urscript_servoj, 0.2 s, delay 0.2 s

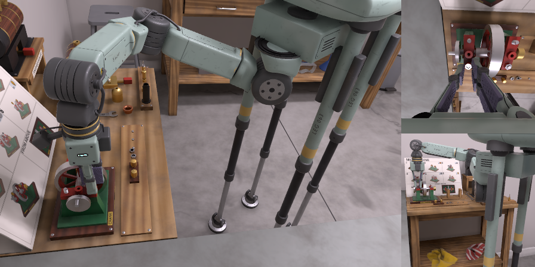R joints 48 108 -82 86 -73 98 72, 774 -28 120, 0 0 -100, -52 -85 0, 16. Torso joints 590. Base. Camera 955 425 666, -56 -51 -65, -73 68 9
servoj([0.8381, 1.8772, -1.4369, 1.4965, -1.2734, 1.7188, 1.2510])
rq_move(222)
set_torso([0.590])
set_base([0.000, 0.000, 0.0000])

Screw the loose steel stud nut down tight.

servoj([0.8373, 1.9426, -1.5086, 1.4884, -1.2068, 1.6580, 2.0036])
rq_move(234)
set_base([0.000, 0.000, -0.0001])
